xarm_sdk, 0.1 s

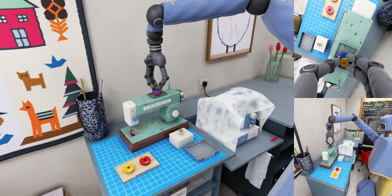R 772 114 1122, -1 0 -100, 92 39 0, 15, tips 0 -20 176, 15 17 178, -15 18 177. Camera -26 539 1447, 84 -38 -40, -44 -90 -7
arm.set_servo_cartesian([772.1, 113.9, 1122.5, -179.7, -0.4, 112.7])
arm.set_gripper_position(84)
arm.move_thumb(0.0, -19.7, 176.3)
arm.move_index(15.2, 17.4, 177.9)
arm.move_middle(-15.2, 18.2, 177.4)

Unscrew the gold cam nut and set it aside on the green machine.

arm.set_servo_cartesian([772.7, 112.7, 1122.2, -179.7, -0.5, 136.7])
arm.set_gripper_position(0)
arm.move_thumb(0.0, -9.5, 172.0)
arm.move_index(15.2, 9.4, 174.6)
arm.move_middle(-15.2, 10.2, 174.6)
